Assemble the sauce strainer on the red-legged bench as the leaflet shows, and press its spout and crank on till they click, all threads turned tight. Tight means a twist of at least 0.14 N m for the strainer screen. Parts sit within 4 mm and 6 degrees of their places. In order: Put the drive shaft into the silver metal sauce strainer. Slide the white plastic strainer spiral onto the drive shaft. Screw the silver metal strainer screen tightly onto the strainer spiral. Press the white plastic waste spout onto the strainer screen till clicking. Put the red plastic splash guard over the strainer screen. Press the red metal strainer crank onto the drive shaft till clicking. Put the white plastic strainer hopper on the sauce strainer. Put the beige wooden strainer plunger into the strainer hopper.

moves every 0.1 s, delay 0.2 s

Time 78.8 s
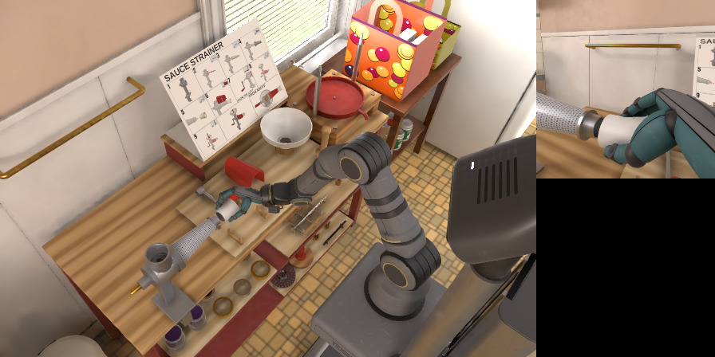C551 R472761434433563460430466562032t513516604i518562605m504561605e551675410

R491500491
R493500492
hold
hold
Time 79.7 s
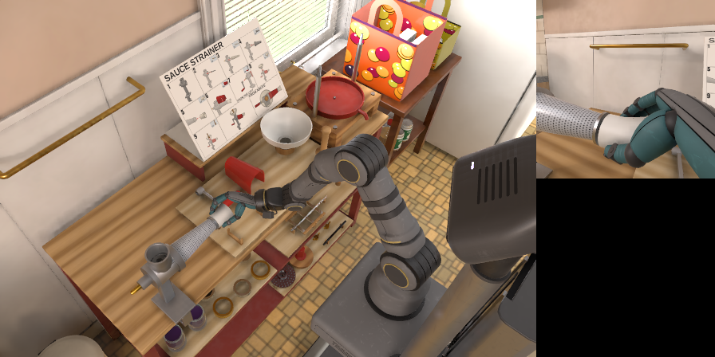C551 R468761430433562459430466562032t513516604i518562605m504561605e550676409

R495500495
R494500494
R493500492
R492500491
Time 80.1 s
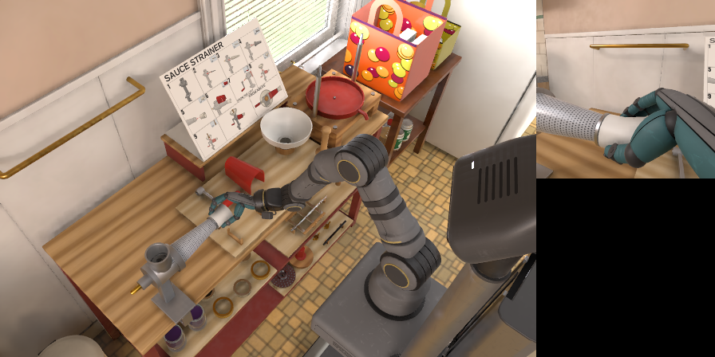C551 R468761430433562459430466562032t513516604i518562605m504561605e549676409

R491500490t507536485i499475491
hold
hold
Rt505536486
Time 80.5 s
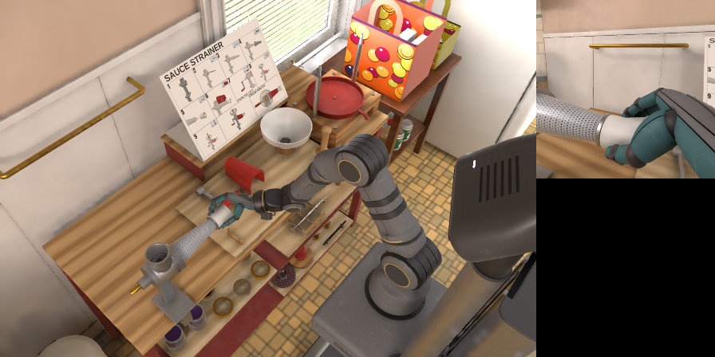C551 R467760429433562459430466563032t511516604i517562605m504561605e549676408

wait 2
R495502494
R496502496
R499502499
R501502501
R503502503
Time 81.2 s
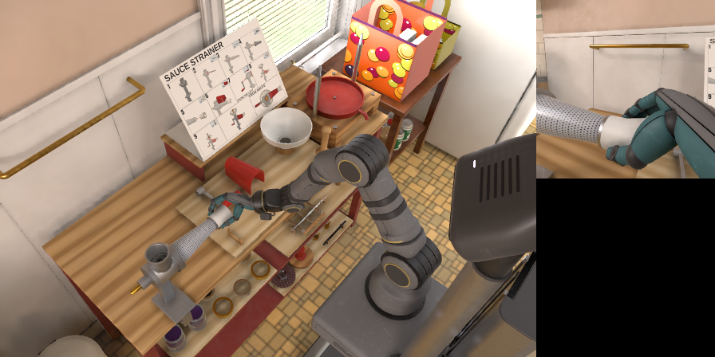C551 R467760429433562459430466563032t510516604i515561605m503560605e549675408

R504501504
hold
R503501503
hold
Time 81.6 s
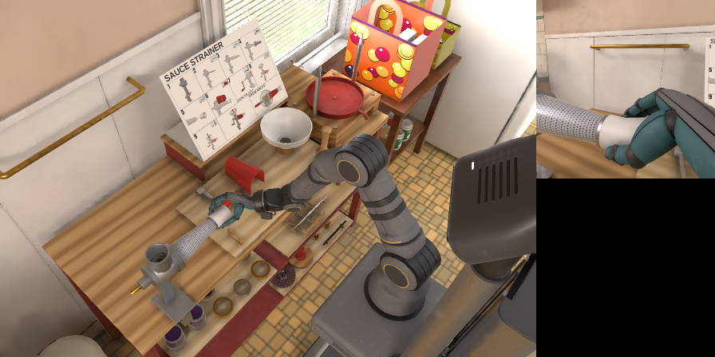C551 R468760429433562459430465562032t512516604i516561605m504560605e549676409

hold
R501501501t501520495i501487497m500493498
R500501500t499500500i500499500m500499500
Rt500499500i499501500m500501500
Rt500499500i499501500m500502500
Rt500499500i499502500m500502500
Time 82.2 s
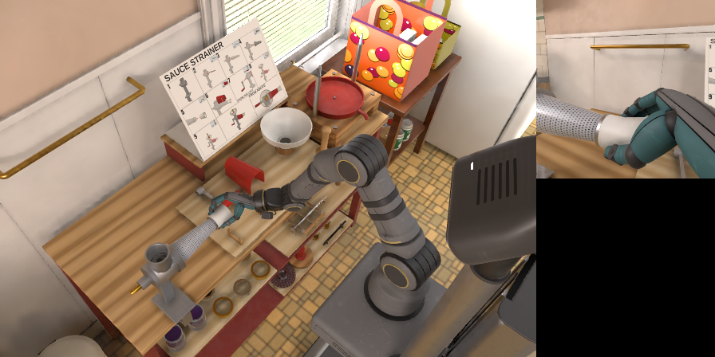C551 R468760429433562459430465562034t512515604i517562605m504561605e549676409

Rt500498500i500502500m500502500
Rt500492500i500508500m500507500
Rt500488500i501514500m500513500
Ri501512500
Ri501505500
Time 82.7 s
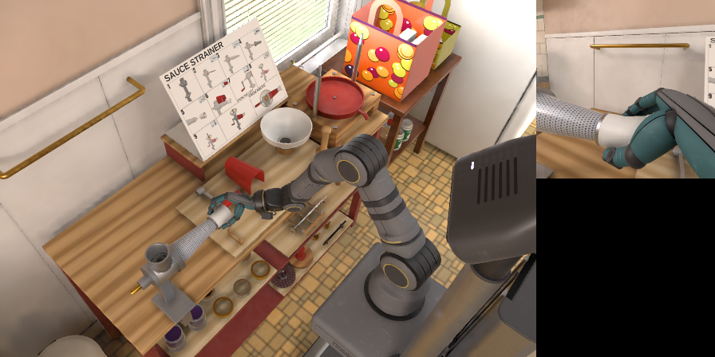C551 R468761429433562459430466562042t512511604i516567605m504565606e549676409

R501499501t500499500i501499500m500502500
R507493505t500495500i501503500m500505500
R516486512501499499500t500491500i500508500m500510500
R522482523505492496500i500508500
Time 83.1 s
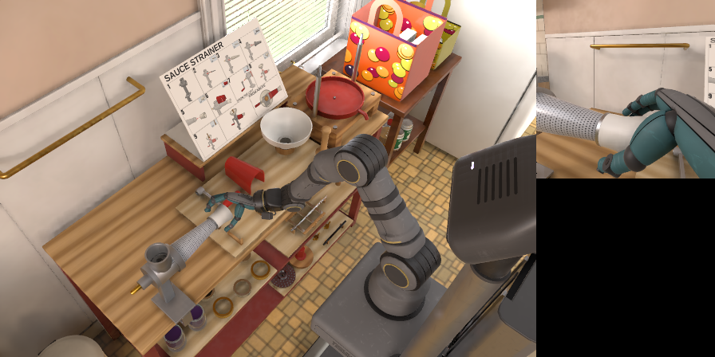C551 R468761429433562459430466562062t512502604i517577605m504576606e549676409

R524484533511484491500i500505500
R520491539517477486500
R515499541521472482500
R511504540523470481500
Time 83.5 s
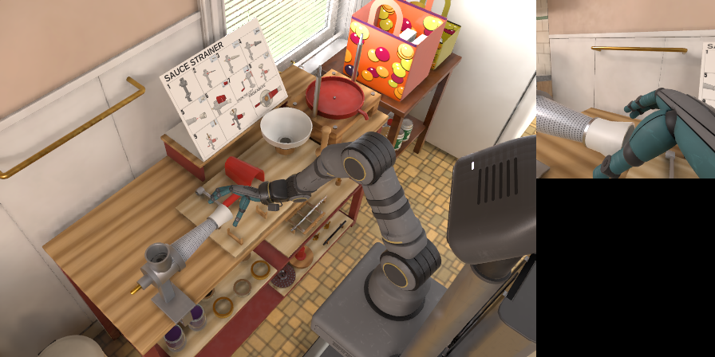C551 R473757434437565457425465557080t512493604i518585605m504585606e553673409

R508507539524470481500
R507509539525470482500
R507509538526470483500
R507510537527469485500
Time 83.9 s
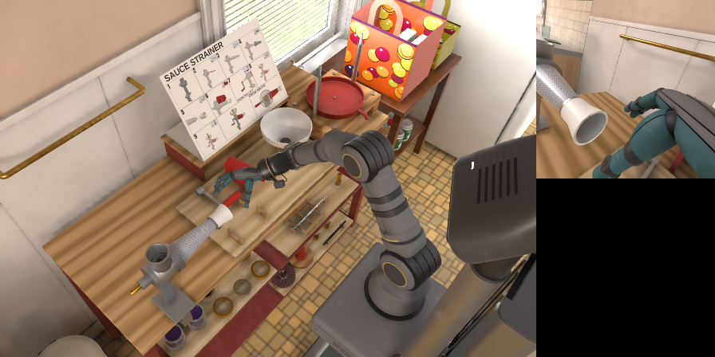C551 R477757446462583459408471525081t512493604i518586605m504586606e552676412

R508510537528469487500
R508510536529469490500
R509510536529470493500
R509510536530470496500
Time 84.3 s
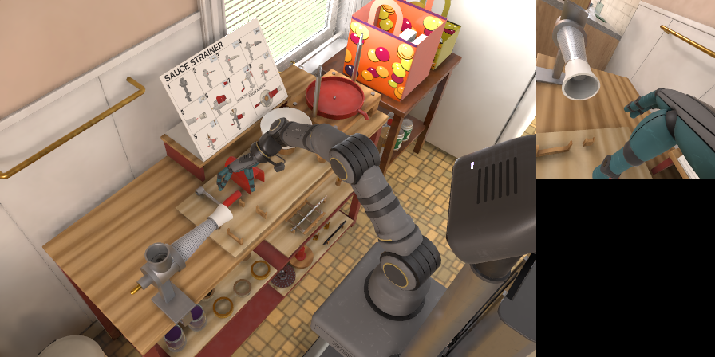C551 R480761457487596476402484489080t512493604i518586605m504586606e547683416

R509510535530470498500
R510510535530469500500
R510511535530469502500
R511511535530469503500
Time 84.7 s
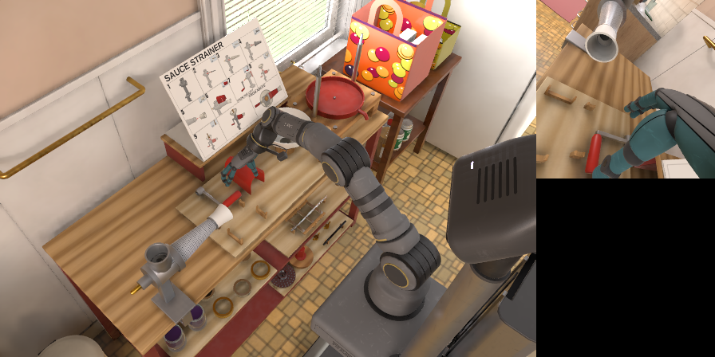C551 R482764469496600503410498457080t512493604i518586605m504586606e544689419

R510513535529470503500
R507517533525475503500
R503523530519481502500
R500521522
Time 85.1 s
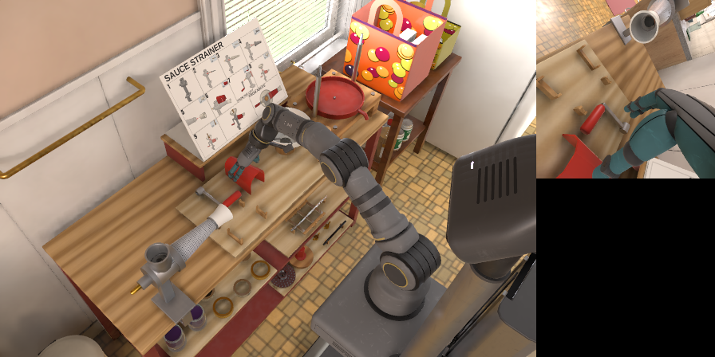C551 R485767480488594531428513432080t512493604i518586605m504586606e544692422

R499515513506494501500
hold
hold
hold
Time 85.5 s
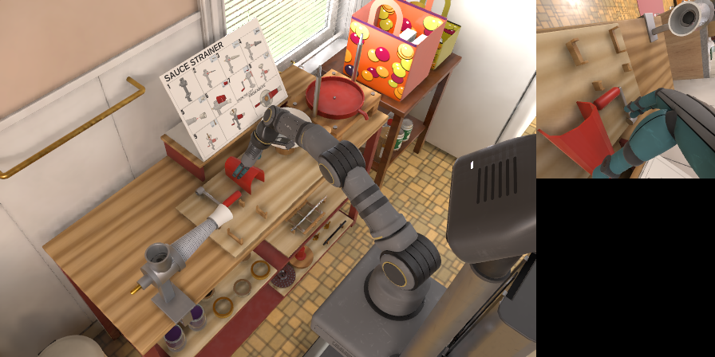C551 R485773488481588543439523424080t512493604i518586605m504586606e544698425

hold
R499505502
R497512505
R495521510
R494528514
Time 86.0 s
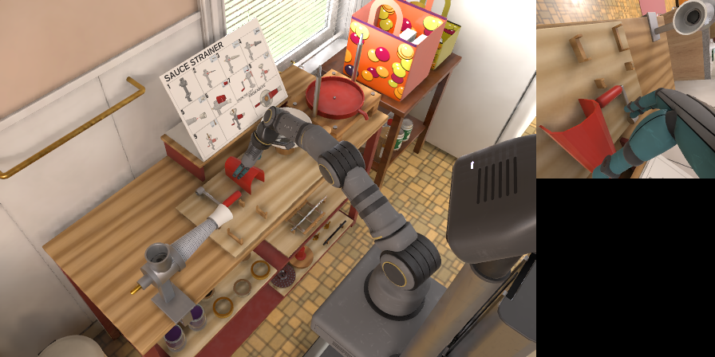C551 R485774488480588543440524424080t512493604i518586605m504586606e544698425

R494530515
R494529513
R495524511
R496519509
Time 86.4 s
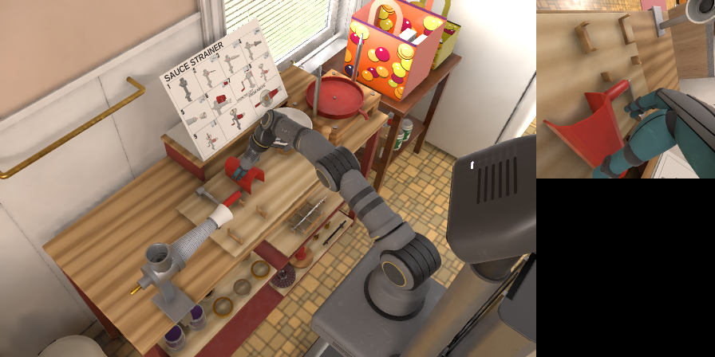C551 R484781492480588543440524424080t512493604i518586605m504586606e543707428

R497512507
hold
hold
hold
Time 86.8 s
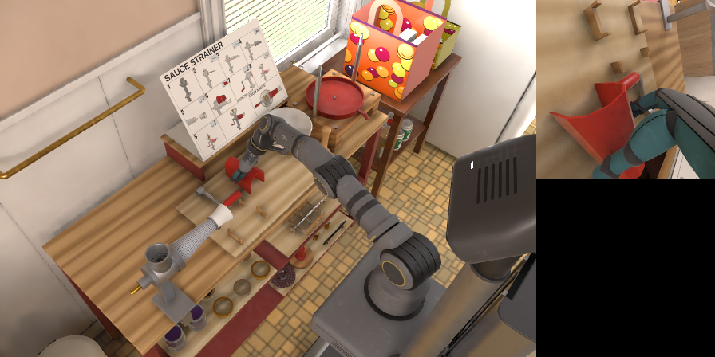C551 R482787495480588543440524424080t512493604i518586605m504586606e543717431

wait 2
Rt500503500i500499500m500498500
Rt500506500i500497500m500496500
Ri500497500
Rt500505500i500496500m500496500
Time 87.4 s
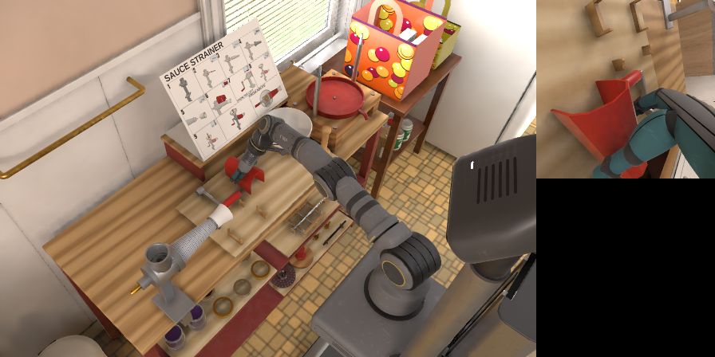C551 R482788495480588543440524424079t512493604i518585606m504586606e543719431

Rt500505500i500496500m500496500
Rt500505500i500496500m500496500
Rt500505500i500497500m500496500
Rt500505500i500497500m500496500
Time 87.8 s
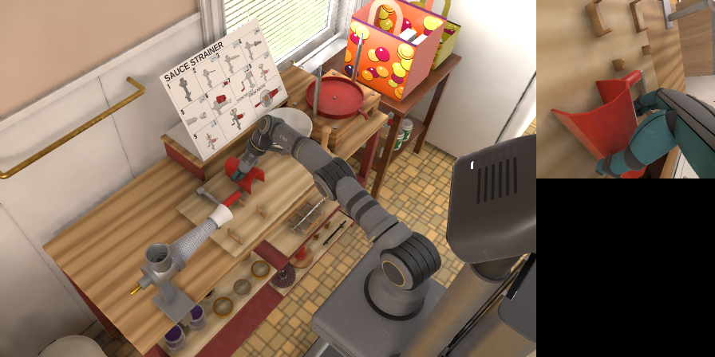C551 R482788495480588543440524424066t512501604i518579606m504580606e543719431

Rt500505500i500497500m500495500
Rt500505500i500497500m500495500
Rt501500500i500501500m500495500
Rt500499500m500495500
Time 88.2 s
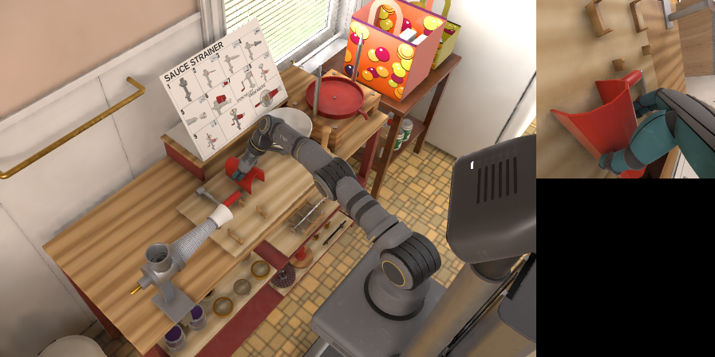C551 R482788495480588543440524424057t512506604i518576606m504575606e543719431

Rt500504500i500498500m500499499
Rt500514499i500492500m500498499
Rt501522498i500487500m500496499
Rt501522497i500487500m500493499
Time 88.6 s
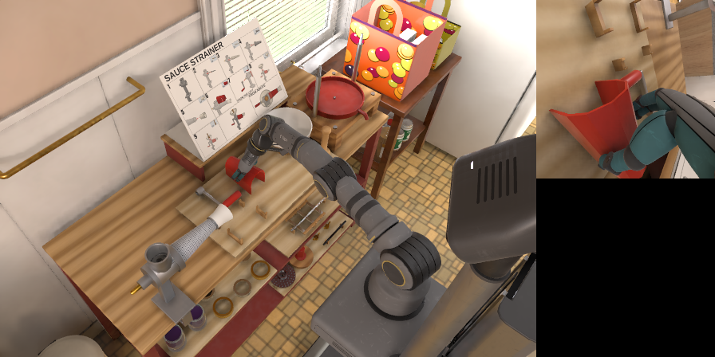C551 R482788495480588543440524424056t513506604i517576606m504573605e543719431

Rt501522497i500486499m500491499
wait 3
R501490499
R501478498500501499500
R501461493500505500500
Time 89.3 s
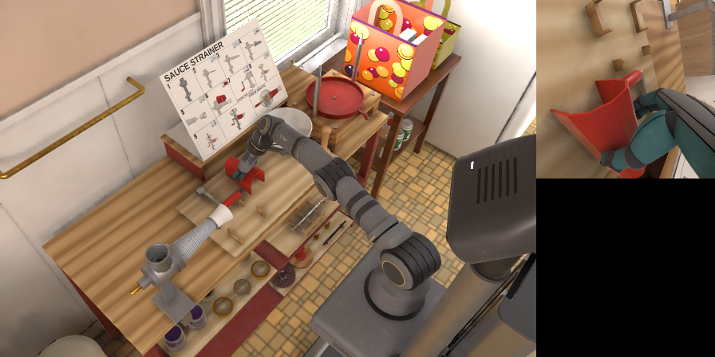C551 R482788495480588543440524424052t512508605i518575605m504572605e543719431

R502448487500510500500
R502440480500515500500
R504438475500517500500
R504445476499516500500
